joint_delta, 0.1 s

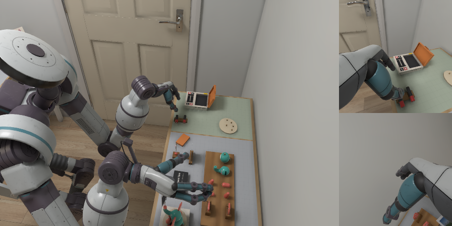R joints 64 33 2 142 8 -87 107, 706 -321 1108, 90 40 -20, 42 -90 8, 119, tips 21 -14 152, 30 130 154, 6 130 155. L joints 60 -9 -6 134 -46 -115 61, 670 231 870, 50 -10 -86, -19 -98 1, 41, tips 22 -16 153, 21 -99 155, 8 -54 93. Torso joints 268. Base. Camera 620 -791 1874, 1 69 -73, 100 -1 0

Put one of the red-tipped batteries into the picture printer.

R499500500500500500500500t500500500i500500500 L497503495496502502509499t500500500i500500500m500500500 B500500500
